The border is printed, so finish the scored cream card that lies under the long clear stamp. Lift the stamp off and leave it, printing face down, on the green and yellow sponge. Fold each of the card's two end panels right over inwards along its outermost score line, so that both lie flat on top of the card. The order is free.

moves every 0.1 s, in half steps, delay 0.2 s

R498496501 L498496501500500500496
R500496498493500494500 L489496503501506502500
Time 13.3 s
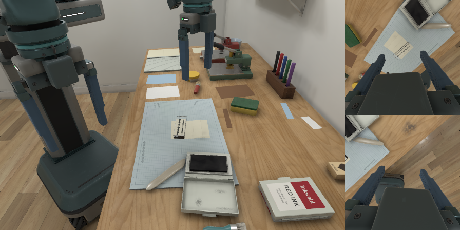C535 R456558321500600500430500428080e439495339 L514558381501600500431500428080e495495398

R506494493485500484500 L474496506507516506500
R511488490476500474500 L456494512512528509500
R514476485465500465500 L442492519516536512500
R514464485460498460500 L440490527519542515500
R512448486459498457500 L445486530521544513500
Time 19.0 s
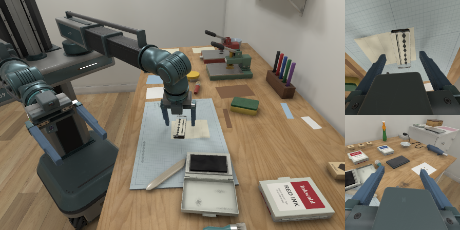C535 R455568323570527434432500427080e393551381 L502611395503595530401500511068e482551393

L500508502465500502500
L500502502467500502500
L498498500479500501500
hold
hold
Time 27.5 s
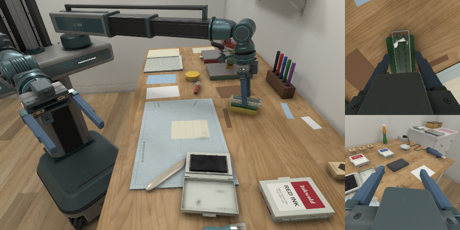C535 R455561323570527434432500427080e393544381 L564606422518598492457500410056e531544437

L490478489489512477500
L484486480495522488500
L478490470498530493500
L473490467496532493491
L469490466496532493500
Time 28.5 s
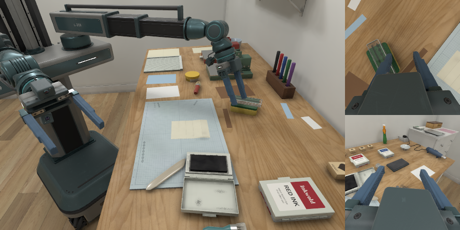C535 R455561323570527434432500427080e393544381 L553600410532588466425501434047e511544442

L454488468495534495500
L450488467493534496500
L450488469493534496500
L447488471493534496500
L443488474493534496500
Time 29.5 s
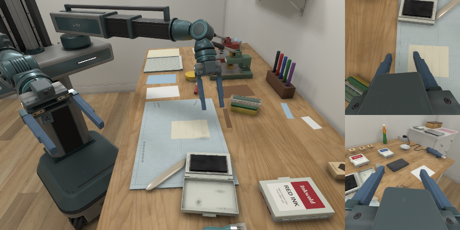C535 R455561323570527434432500427080e393544381 L527596394510582443401504489047e499544442

L479492495
hold
L498496501
L500496500500500500500
R498498501 L500498500
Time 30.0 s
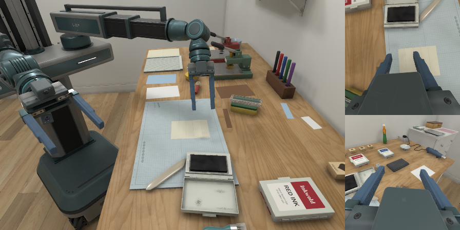C535 R455561323570527434432500427080e393544381 L521595392503580441400504501047e496544442

R498508501e500512500 L500508502e502512500
R500524502e500528500 L498524501e502528500
R500542500e502540499 L498542501e500540498
R500552500e502546499 L500552500e501546494
R498556501e502548499 L500556500e504548493
R498552501e500546498 L498554501e501546494
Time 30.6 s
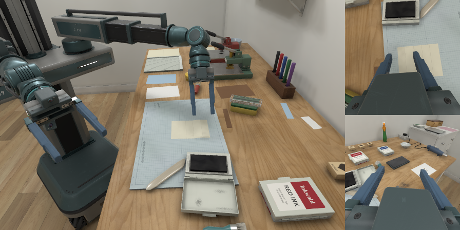C535 R455567323570527434432500427080e393549381 L521601392503581441400504501047e496549441

R498544501e500546500 L498544501e500546502
R498528500e500540500 L498530501e501540506
hold
hold
hold
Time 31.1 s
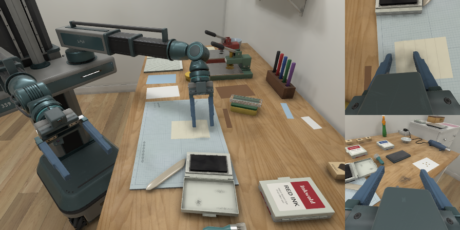C535 R455579323570527434432500427080e393561381 L521612392503580441400504501047e497561441

hold
L500496500
L500498500
L502502500504500501500
L502508500508500500500
L500506500508500500500
L498502500
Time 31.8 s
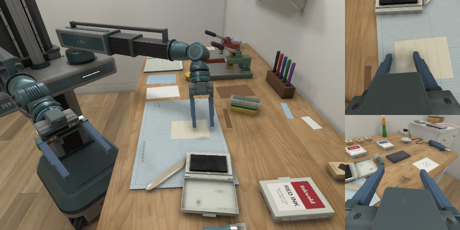C535 R455578323570527434432500427080e393561381 L521612392503581442400504501047e497561441

L498500501502500500500
L500500500502500500500
hold
L498498500
hold
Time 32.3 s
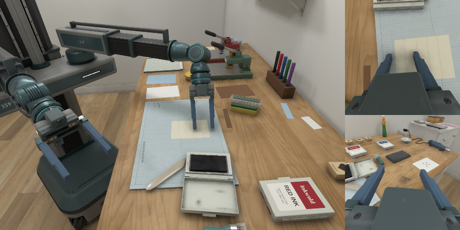C535 R455578323570527434432500427080e393561381 L521614392502584445400504501047e497561439

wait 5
L504498501500500498500
L510498500
L518498500
L527498500
L535498500
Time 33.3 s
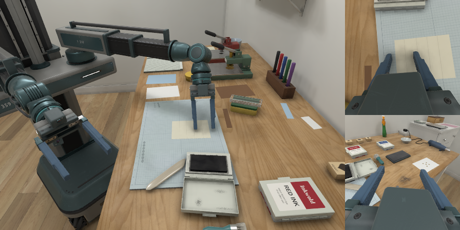C535 R455578323570527434432500427080e393561381 L522614392502584446400504501047e498561439

L539498501
L541498502
L539498501
L535498500
L531498499
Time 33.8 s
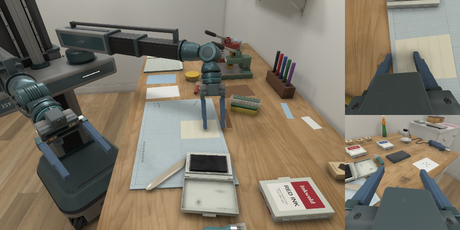C535 R455578323570527434432500427080e393561381 L531614392502584445400503501047e506561438

L525498500
L516498500
hold
hold
hold
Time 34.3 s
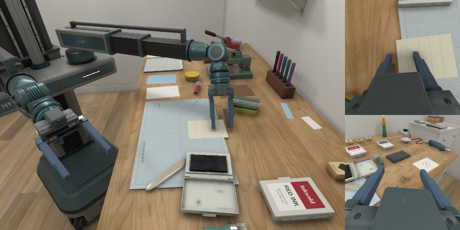C535 R455578323570527434432500427080e393561381 L537614392502584446400503501047e513561438

L500500500502500507497
L500504500504500515496
L500504502506500518500
L498502501507500514500
L494500501504500509500
L494500501501500502497
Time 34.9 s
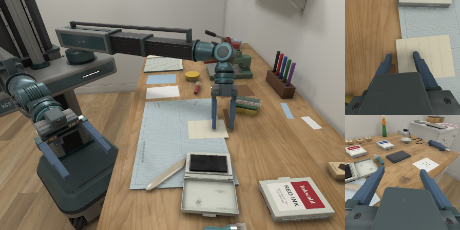C535 R455578323570527434432500427080e393561381 L537615392493585448400493501044e518561436

hold
L491500502500500500497
hold
L496500501502500500497
hold
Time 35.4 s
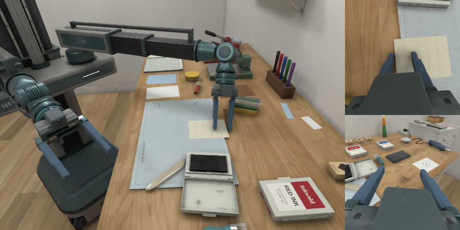C535 R455578323570527434432500427080e393561381 L537615392491585448400490501038e519561435

L498500501501500496497
L498498501497500485500
L498496501495500476500
L498494501496500472500
L498494501498500473500
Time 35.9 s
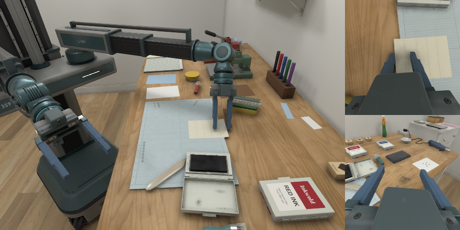C535 R454578323570527434432500427080e393561381 L536615392496585447400495501034e517561436

L496494501500500473497
L496494501500500473496
L494494501503500472500
L494494501507500473497
L494496501509498471500
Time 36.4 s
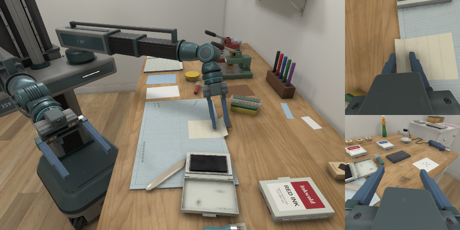C535 R455578323570527434432500427080e393561381 L536613392515583446402519500030e505561438

L494496501513496470497
L494496501520494470500
L494496501522492470500
L496496501515494481500
hold
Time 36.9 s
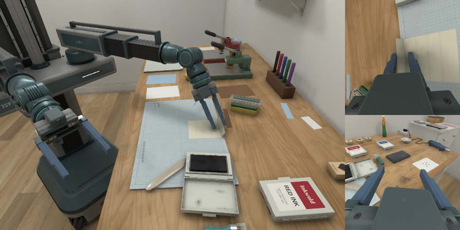C535 R454578323570527434432500427080e393561381 L535612392539581456410544501024e491561434

hold
hold
L498502501496502509500
L496504501491506519500
L496504501489508522500
L494504501489506522500
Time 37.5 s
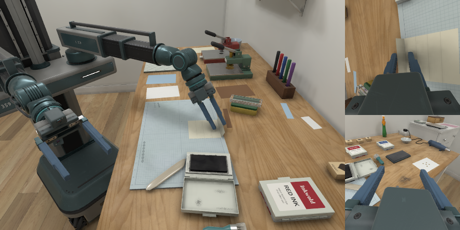C535 R455578323570527434432500427080e393561381 L535612392543580459412547500024e487561432

L494504501491504520500
L494504501495504521500
L494504501495504521500
L494504501497504522497
L494506501497504528500
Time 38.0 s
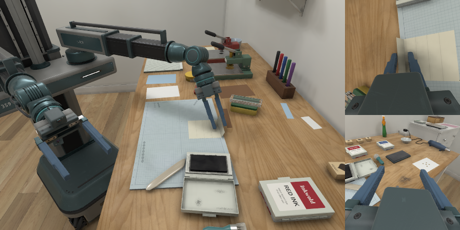C535 R455578323570527434432500427080e393561381 L535613392527582449405531500023e496561437

L494506501498502534493
L494504501500502525500
L496500501502500509497
L494498501503500497500
L494498501502500492500
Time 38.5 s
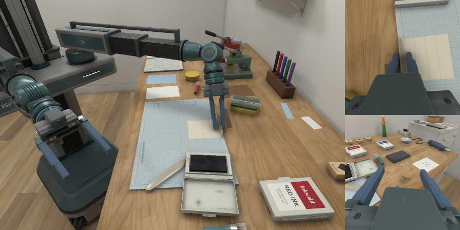C535 R455578323570527434432500427080e393561381 L534614392506584446400507501017e508561438

L492498500
L489498502501500496500
L489494502498502491500
L487490501497502485500
L489486502496502481500
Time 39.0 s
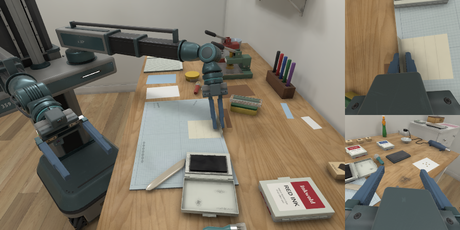C535 R455578323570527434432500427080e393561381 L534614392509584446401511500013e506561438

L491486502496500483486
L496488501497500489500
L496490499497500495500
L492494500
L483494502
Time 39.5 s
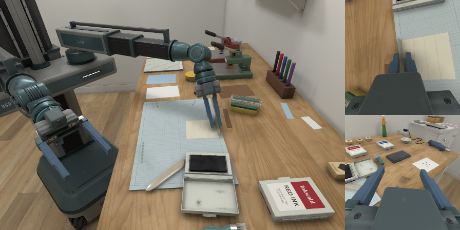C535 R455578323570527434432500427080e393561381 L532612392519580444403524501014e498561440

L469496501
L456496502
L444496501
L436494501498502500500
L428496501
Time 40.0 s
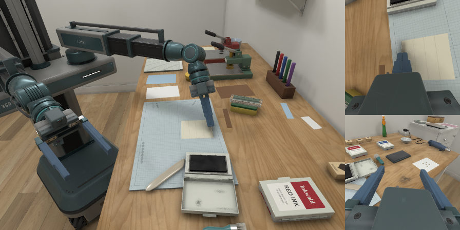C535 R455578323570527434432500427080e393561381 L526612392519580443403524501000e492561441

L425496503500500500500
L421498502
L423496502
L428496501
L432498502
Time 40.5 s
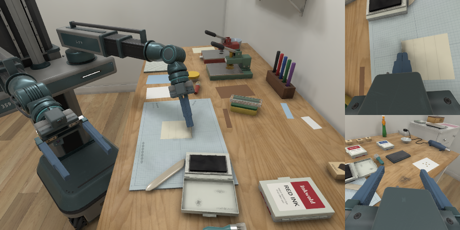C535 R455578323570527434432500427080e393561381 L508611392519579442403524501000e475561443

L440498502
L450498502
L465496502
L475496500500500500540
L487498501500500500540
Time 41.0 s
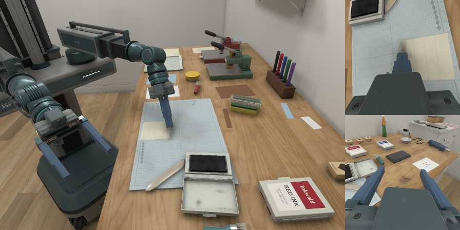C535 R455578323570527434432500427080e393561381 L492611392519580443403524501000e460561444

L494498501500500500540
L498498501500500502540
L500496502500500500540
L500496502500500500529
hold
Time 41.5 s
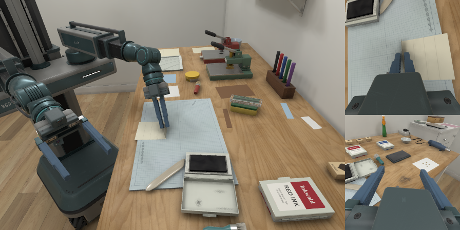C535 R455578323570527434432500427080e393561381 L489611392519580443403524501015e457561444

hold
hold
L494500501500500508500
L487502501501500515500
L487504501501500513500
L492504500504500507500
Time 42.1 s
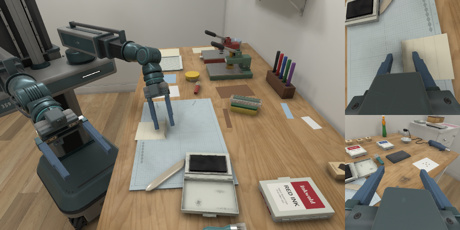C535 R455578323570527434432500427080e393561381 L488612392518580442402522501044e457561444

L496504501
L498502501504500501500
L498500501
L498500500502500500500
hold
